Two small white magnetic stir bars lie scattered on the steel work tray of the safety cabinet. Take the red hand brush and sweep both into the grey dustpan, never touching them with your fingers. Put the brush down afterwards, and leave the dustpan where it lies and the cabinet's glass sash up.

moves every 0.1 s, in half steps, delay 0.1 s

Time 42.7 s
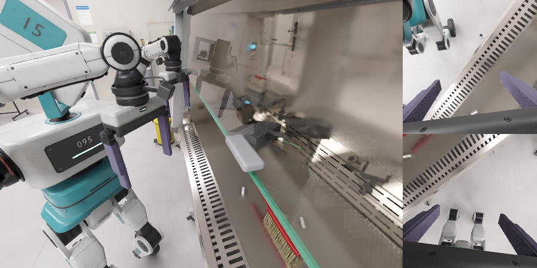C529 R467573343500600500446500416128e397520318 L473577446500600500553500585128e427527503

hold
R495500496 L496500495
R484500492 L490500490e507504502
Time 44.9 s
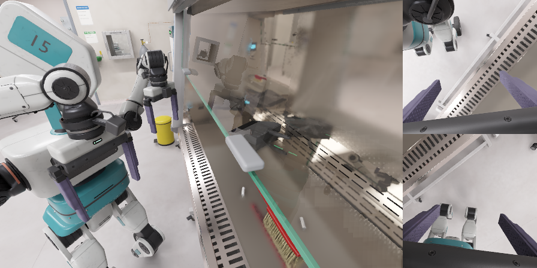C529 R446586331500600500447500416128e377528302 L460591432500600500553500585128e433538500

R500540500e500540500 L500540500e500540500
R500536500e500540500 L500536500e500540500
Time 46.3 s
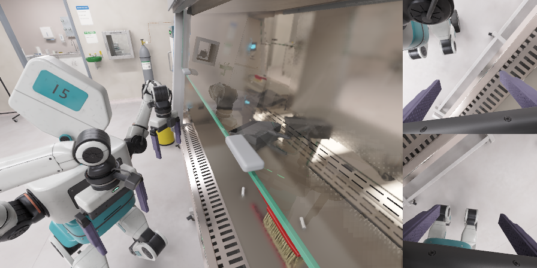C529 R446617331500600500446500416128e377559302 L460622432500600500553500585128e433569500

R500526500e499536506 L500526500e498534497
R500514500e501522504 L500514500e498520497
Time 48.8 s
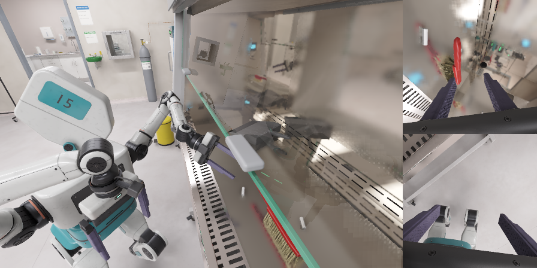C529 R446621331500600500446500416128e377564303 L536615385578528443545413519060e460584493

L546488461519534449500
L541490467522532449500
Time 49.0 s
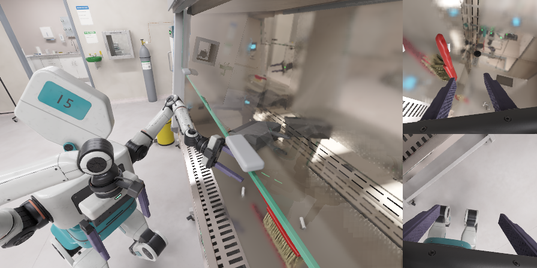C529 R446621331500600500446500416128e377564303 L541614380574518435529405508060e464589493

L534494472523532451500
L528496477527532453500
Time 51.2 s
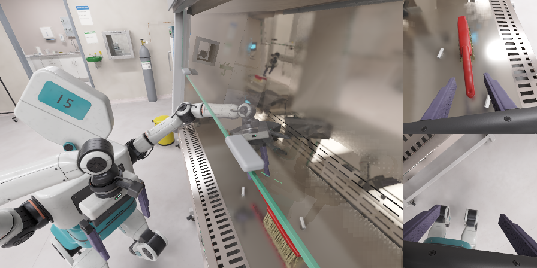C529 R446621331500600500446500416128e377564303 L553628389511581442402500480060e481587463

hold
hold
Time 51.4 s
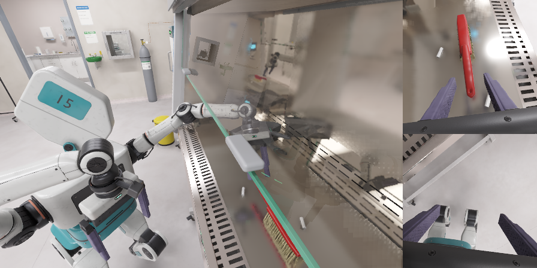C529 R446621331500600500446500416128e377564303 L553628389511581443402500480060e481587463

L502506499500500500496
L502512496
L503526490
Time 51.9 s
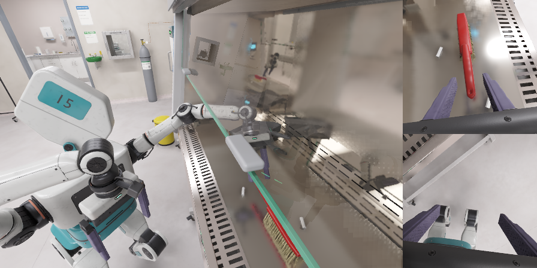C529 R446621331500600500446500416128e377564303 L554632387511581443402500480056e482589462

L507546482
L504544482
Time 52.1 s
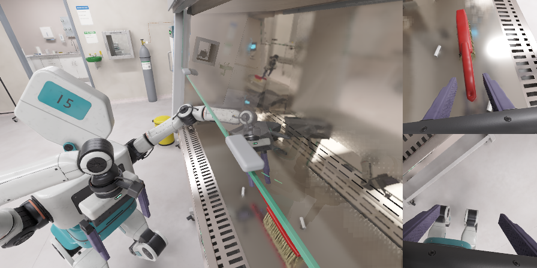C529 R446621331500600500446500416128e377564303 L555637385511581443402500480056e483591462

L505542484
L503530488
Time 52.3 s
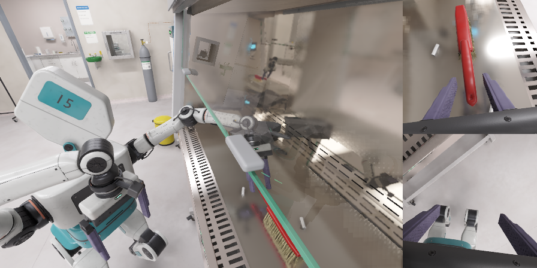C529 R446621331500600500446500416128e377564303 L555642384511581443402500480056e484592461

L501518492
L500506497
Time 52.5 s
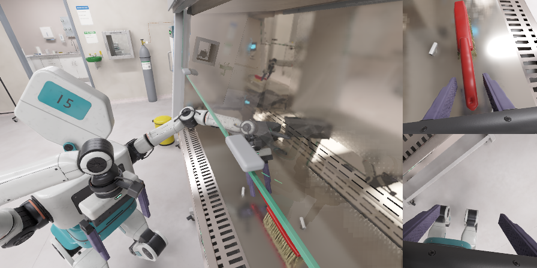C529 R446621331500600500446500416128e377564303 L555644383511581443402500480056e484592461

hold
hold
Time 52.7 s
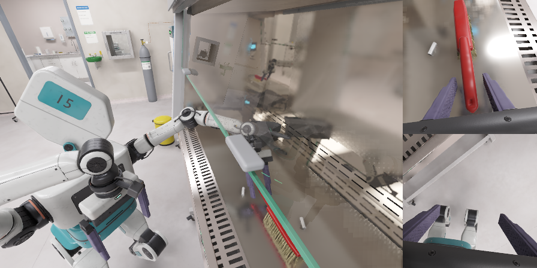C529 R446621331500600500446500416128e377564303 L555645382511581443402500480056e484593461

L500500500500500500460
L500500500500500500460
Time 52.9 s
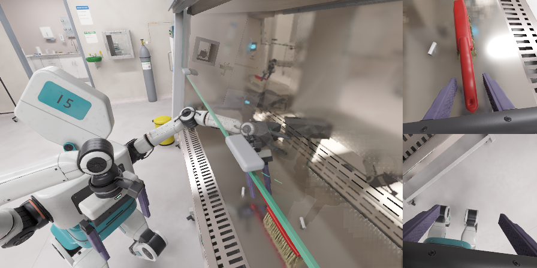C529 R446621331500600500446500416128e377564303 L555645382511581443402500480056e484593461

L500500500500500500460
L500500500500500500460
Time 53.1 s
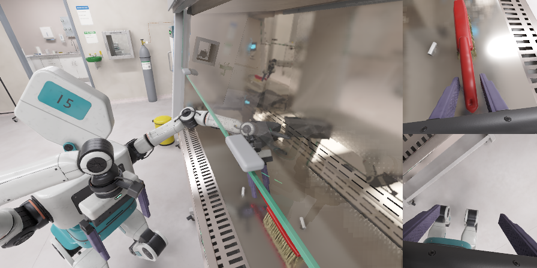C529 R446621331500600500446500416128e377564303 L555645382511581443402500480023e484593461

L500500500500500500477
hold
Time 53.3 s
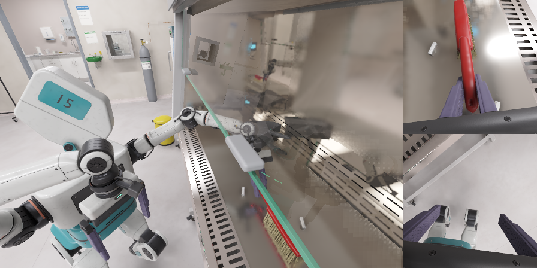C529 R446621331500600500446500416128e377564303 L555645382511581443402500480023e484593461

hold
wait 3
L499494498499496498500
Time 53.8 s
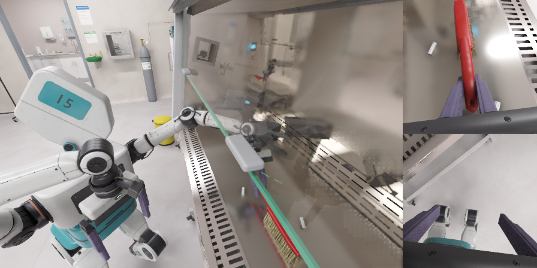C529 R446621331500600500446500416128e377564303 L555645382511581443402500480023e484593461

L494490495499490498500
L489482488497480500500
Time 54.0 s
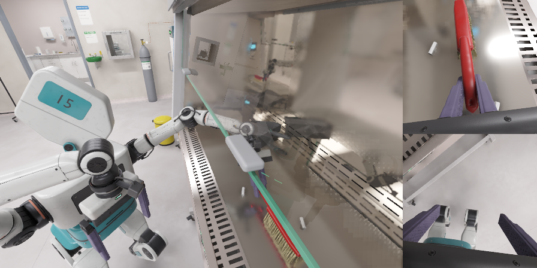C529 R446621331500600500446500416128e377564303 L555645382514581444403500476023e483591462

L486476481496472501500
L485476479494468499500
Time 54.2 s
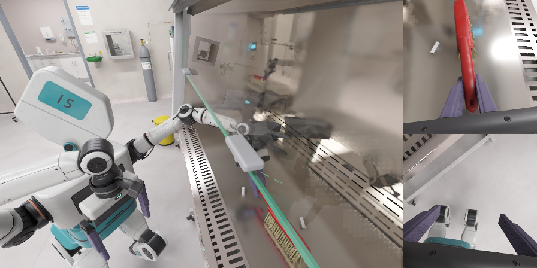C529 R446621331500600500446500416128e377564303 L554642380520581445406500466023e481587463

L486480478496468498500e478466507
L486486478497468500500e482472499
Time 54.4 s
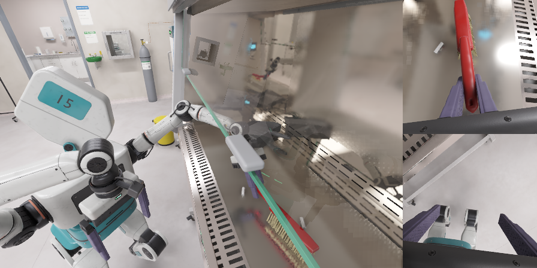C529 R446621331500600500446500416128e377564303 L552640378528580448411501454023e478583464

L488492477496468501500e483474490
L488494477494468499500e484472485
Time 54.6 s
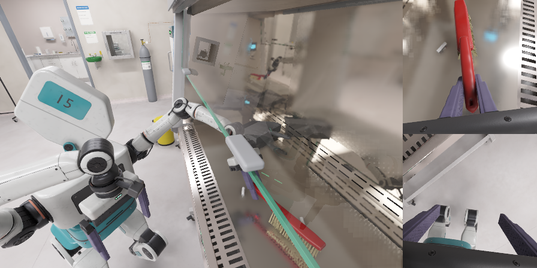C529 R446621331500600500446500416128e377564303 L551640376533580450416500445023e477581463

L489494476496468498500e483470477
L489496476496468498500e486472468
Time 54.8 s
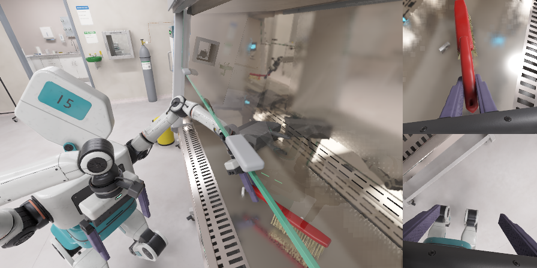C529 R446621331500600500446500416128e377564303 L550639373539580454424500435023e475578461

L491498474496470498500e497490472
L495500479499478498500e509508486
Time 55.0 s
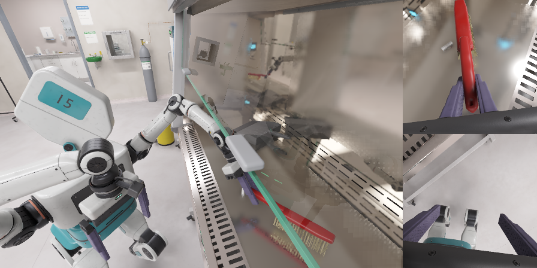C529 R446621331500600500446500416128e377564303 L549639370545579459433500426023e473575457

L498498487499488498500e512512493
L501496494e507508500
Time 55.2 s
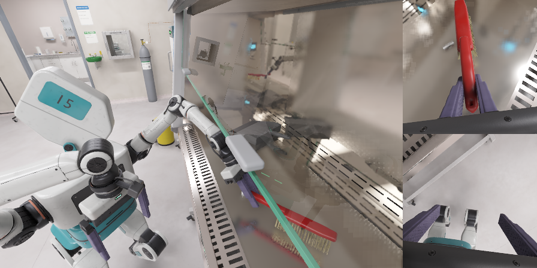C529 R446621331500600500446500416128e377564303 L548639368548579463439500421023e474576455

L502498499496498498500e504504502
L500498500e501500502
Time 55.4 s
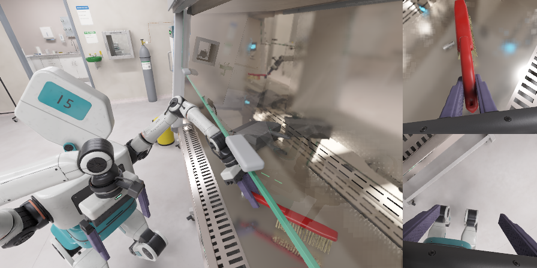C529 R446621331500600500446500416128e377564303 L548639368548579463439500420023e474576455

Le500498500
hold
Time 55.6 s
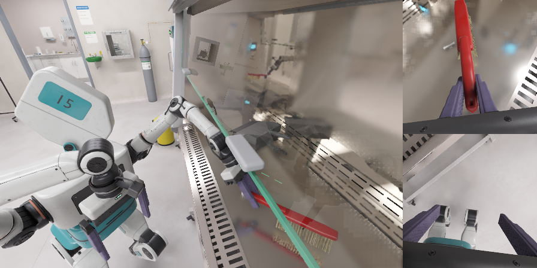C529 R446621331500600500446500416128e377564303 L548639368549579463440499420023e474576455

hold
L501504502e506504501
L504510505e509510506
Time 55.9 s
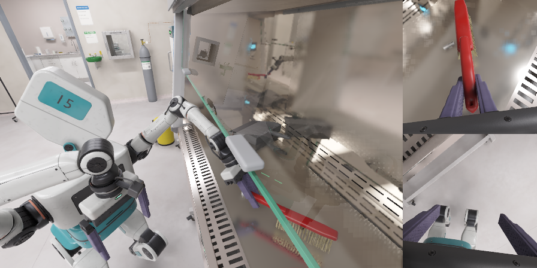C529 R446621331500600500446500416128e377564303 L548639368549579463440499420023e475576456

L510522510e517522513
L515530516e521532519
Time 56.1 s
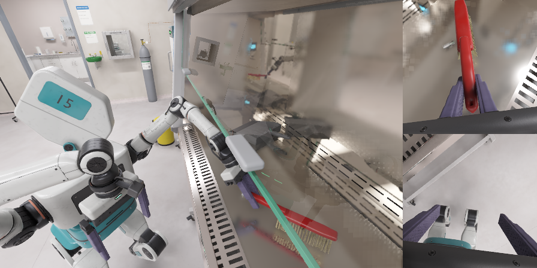C529 R446621331500600500446500416128e377564303 L549641369549579463439500420023e476579457

L519524526499498498500e519532523
L523510531500496497500e511522522
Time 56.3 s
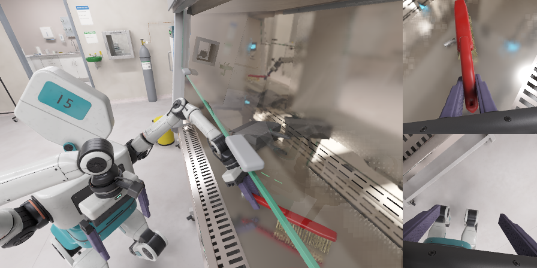C529 R446621331500600500446500416128e377564303 L550644370549579463440499420023e477581458

L520500530499490498500
L515500526499482498500e501502504
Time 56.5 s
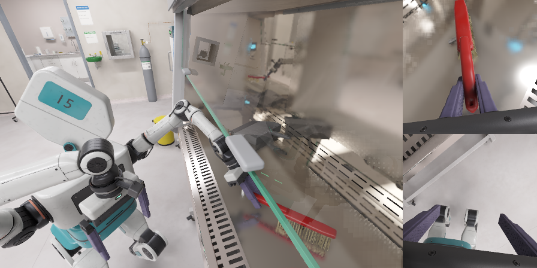C529 R446621331500600500446500416128e377564303 L553646374550579464441500419023e479583461

L509496523499474498500e499496496
L504498522500468500500e501498492
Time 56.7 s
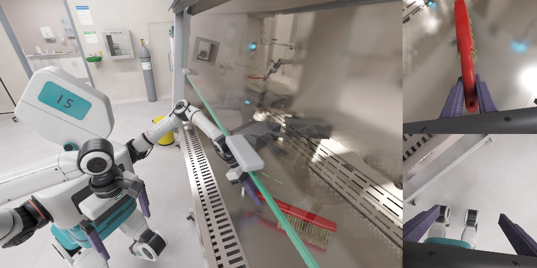C529 R446621331500600500446500416128e377564303 L554646377552579469449500414023e479583461

L501498529500466500500e502500493
L499498533499466498500e503502498
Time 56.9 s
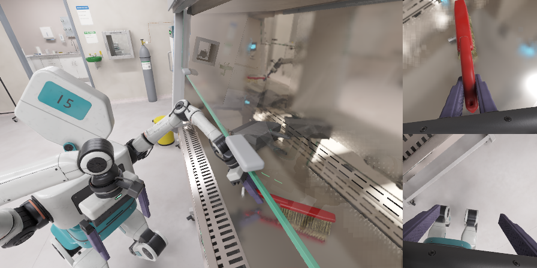C529 R446621331500600500446500416128e377564303 L555646380555580476461500408023e479583460

L497498540499464498500e503504500
L497498542500464500500
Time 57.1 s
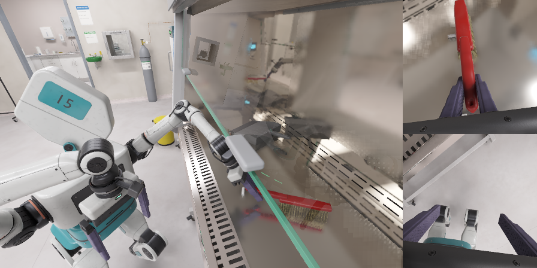C529 R446621331500600500446500416128e377564303 L555646383558580482470500405023e479583460

L496498545500466500500e501500502
L492498546500468500500e504506505
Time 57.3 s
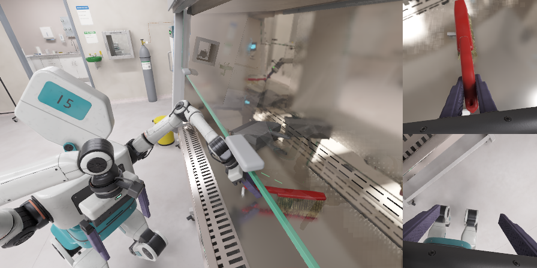C529 R446621331500600500446500416128e377564303 L554645388560580492487500401023e479583460

L489498546500468500500e500502503
L485496544500466500500e497496500
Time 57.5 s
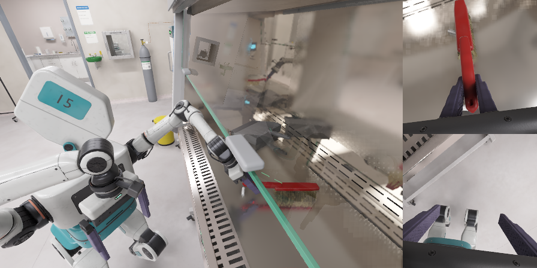C529 R446621331500600500446500416128e377564303 L553645394560580500500500400023e479583460

L482498543500466500500e500498500
L481498541499468498500e502504503
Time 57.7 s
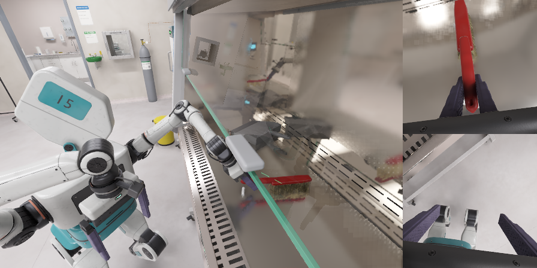C529 R446621331500600500446500416128e377564303 L551645398559581508514500401023e479583460

L478498544499468498500e501502504
L474496542502470499500e495496504
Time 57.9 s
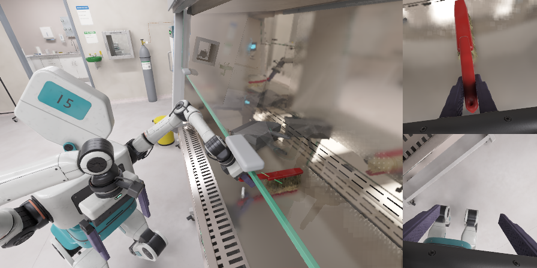C529 R446621331500600500446500416128e377564303 L549645403557581515526499403023e479584461

L468498544502474499500
L463500547502478499500
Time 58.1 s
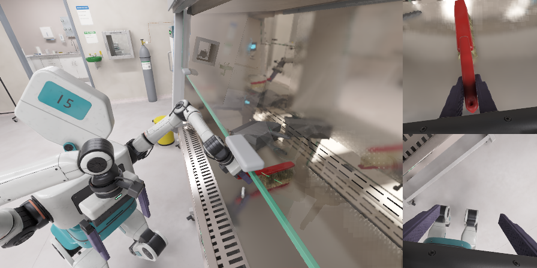C529 R446621331500600500446500416128e377564303 L546645408555581521537500407023e478583462

L458498554500484500500
L453498557500490500500
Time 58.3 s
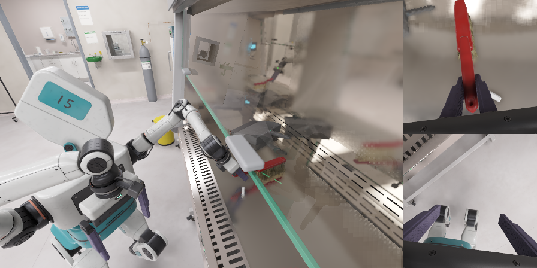C529 R446621331500600500446500416128e377564303 L542645413553581525544499410023e476582467

L453498557
L454500556503500498500
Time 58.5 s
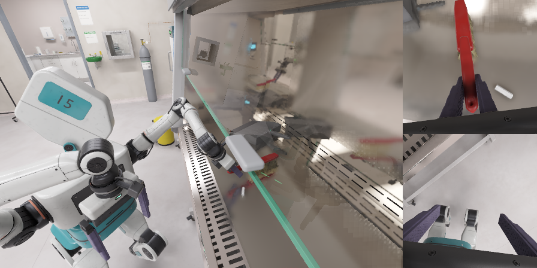C529 R446621331500600500446500416128e377564303 L536645420552581526547499412023e474583474

L461500551503504498500
L464498549502506499500
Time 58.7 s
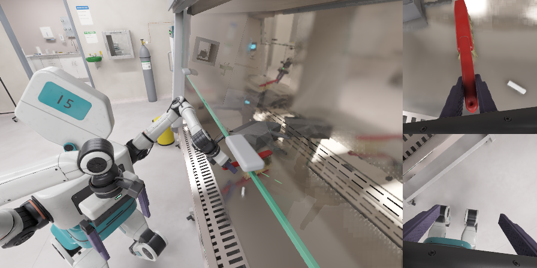C529 R446621331500600500446500416128e377564303 L531645426553580526546499411023e471585481

L468498541500506500500
L474496532502506499500
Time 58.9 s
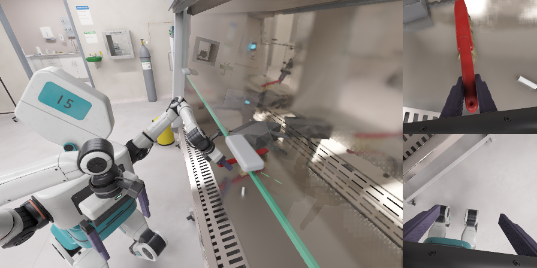C529 R446621331500600500446500416128e377564303 L528645431554581525543498410023e468588487

L480486513503510500500
L479474495503516500500
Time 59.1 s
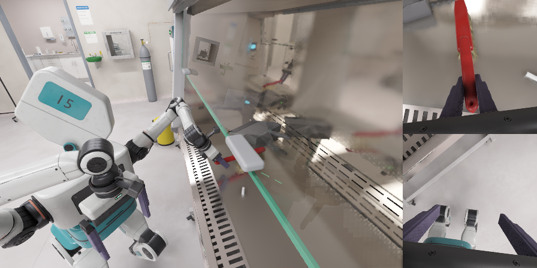C529 R446621331500600500446500416128e377564303 L525645433554581523542498409023e467589489

L476470478502524499500
L469472465502532499500
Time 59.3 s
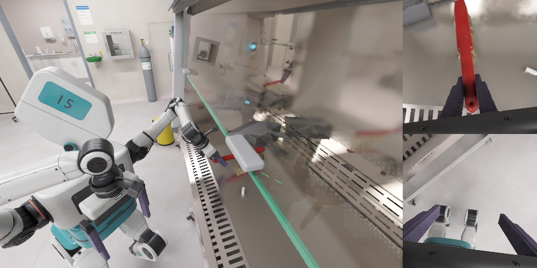C529 R446621331500600500446500416128e377564303 L523642432555581519534500406023e465590492

L466478458500536500500
L465484456500536500500
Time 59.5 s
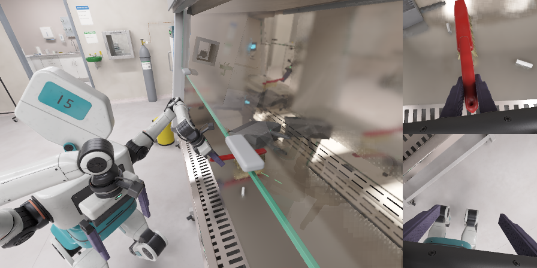C529 R446621331500600500446500416128e377564303 L519639428557581512521500402023e464590494

L463490457500534500500
L463492457500534500500
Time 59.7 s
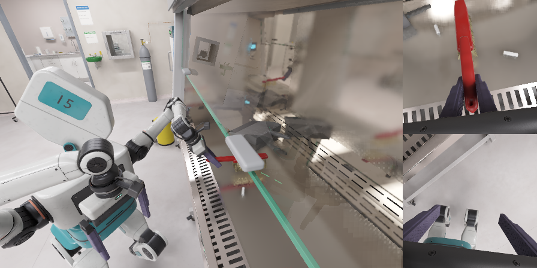C529 R446621331500600500446500416128e377564303 L515638423557582504507500400023e463590494

L465494456500536500500
L465494456502536499500e502506503
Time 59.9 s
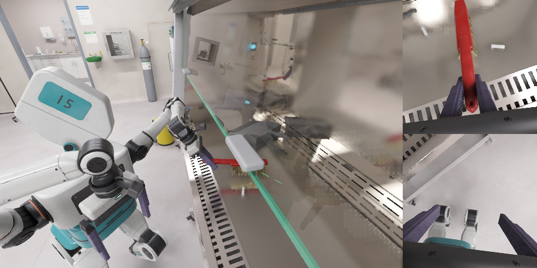C529 R446621331500600500446500416128e377564303 L511637418557582496494500400023e463591495

L462494451502536499500
L459498448500534500500
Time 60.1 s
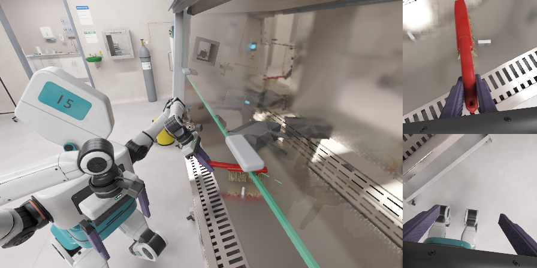C529 R446621331500600500446500416128e377564303 L507637413556582489480500402023e463591495

L460498445500526500500
L462498446499520498500
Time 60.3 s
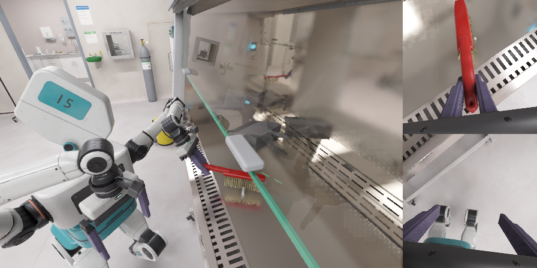C529 R446621331500600500446500416128e377564303 L502637407553583482467500405023e463588493

L472498459499512498500
L483498477
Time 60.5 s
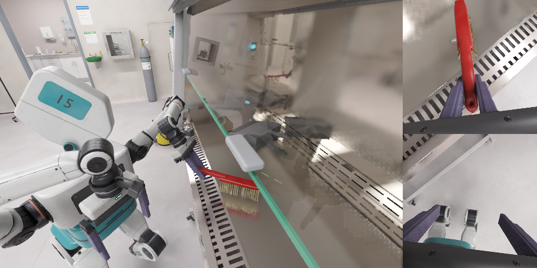C529 R446621331500600500446500416128e377564303 L498637402552583479461501408023e464585491

hold
L499498498
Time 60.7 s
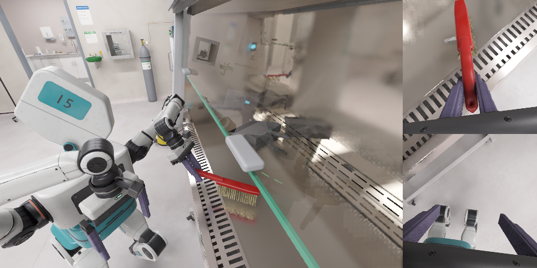C529 R446621331500600500446500416128e377564303 L497637400551583479461501408023e463584490

hold
L500498500499502498500
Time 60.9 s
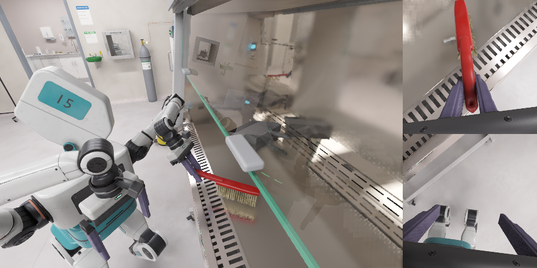C529 R446621331500600500446500416128e377564303 L497637400551583478461500408023e463584490

hold
hold
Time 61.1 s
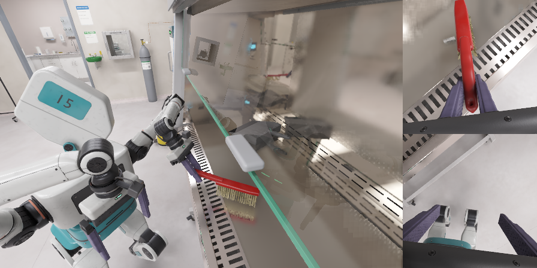C529 R446621331500600500446500416128e377564303 L497637400551583478460500408023e464585490

hold
Le487486500
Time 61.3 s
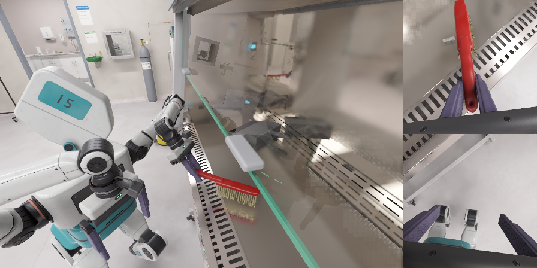C529 R446621331500600500446500416128e377564303 L497637400551583478460500408023e463585490

Le470468500
Le457458499
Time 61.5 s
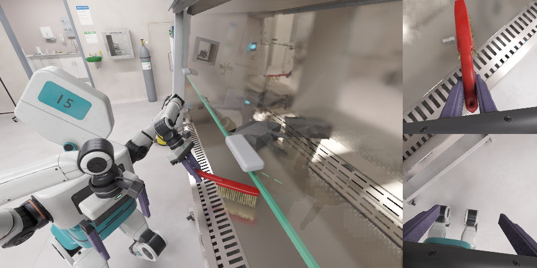C529 R446621331500600500446500416128e377564303 L497637400551583478460500408023e461581490

L500498500e450454497
Le447452492
